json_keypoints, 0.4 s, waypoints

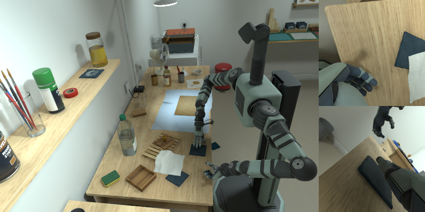R 344 -63 771, 8 28 -96, 26 92 29, 25, tips 47 87 63, 23 120 81, 3 129 85, -15 122 82. L 353 228 862, 53 -84 -14, -13 -25 96, 41, tips 13 -12 104, 18 -66 105, 4 -66 105, -10 -67 102. Base. Camera 523 1100 1858, 4 -84 -54, -99 2 -10
{"right": {"points": [334.3, -96.6, 885.4, 337.9, -84.1, 764.0, 349.8, -42.7, 777.0], "thumb": [47.0, 87.2, 62.6], "index": [22.8, 120.2, 81.0], "middle": [3.3, 129.4, 85.4], "ring": [-14.8, 121.7, 81.9]}, "left": {"points": [289.9, 329.1, 879.4, 348.9, 220.9, 891.9, 357.2, 236.1, 832.9], "thumb": [13.0, -12.2, 104.5], "index": [17.7, -66.3, 105.4], "middle": [3.5, -66.3, 105.3], "ring": [-10.1, -66.8, 102.4]}, "base": [0.0, 0.0, 0.000]}

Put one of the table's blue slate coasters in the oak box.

{"right": {"points": [333.3, -96.8, 883.1, 337.6, -84.0, 761.8, 349.8, -42.7, 774.9], "thumb": [47.8, 86.6, 63.3], "index": [22.5, 119.6, 81.8], "ring": [-14.5, 122.0, 81.6]}, "left": {"points": [239.6, 333.2, 856.8, 315.5, 238.1, 879.9, 314.8, 242.4, 819.0], "thumb": [12.8, -11.7, 104.5], "index": [17.7, -65.7, 105.4], "middle": [3.5, -65.7, 105.3], "ring": [-10.2, -66.5, 102.3]}, "base": [0.1, 0.2, 0.000]}
